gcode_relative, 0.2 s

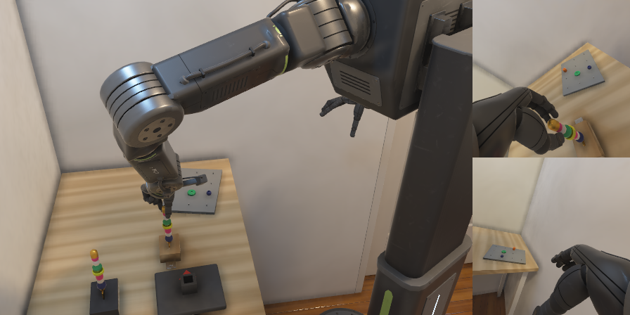R 279 -142 206, 19 47 -86, 91 25 34, 81, tips 13 -10 103, 18 89 104, 3 90 105, -11 90 102, -24 88 86. L 336 379 141, 0 0 -100, -96 28 0, 22, tips 12 -22 104, 20 -57 105, 5 -56 105, -8 -34 55, -18 -32 50. Base. Camera -451 785 882, 65 -51 -57, -62 -78 -1

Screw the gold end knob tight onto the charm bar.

T2 G91 G1 X0.0 Y0.0 Z0.0 A0.0 B0.0 C0.0 S20.2
T2 M100 (thumb) 0.6 -1.1 0.0
T2 M100 (index) -0.2 1.8 0.1
T2 M100 (middle) 0.5 1.5 0.0
